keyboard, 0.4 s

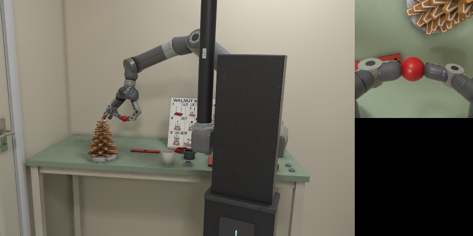R -266 310 1500, -15 98 -13, -95 -10 30, 25, tips 0 -26 158, 30 98 175, 0 22 160, -30 97 175. Base. Camera 491, 0 19 98, 100 -2 0

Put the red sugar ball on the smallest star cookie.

> a58 r40 s45 x15 index 0 -2 1 ring 0 -3 1
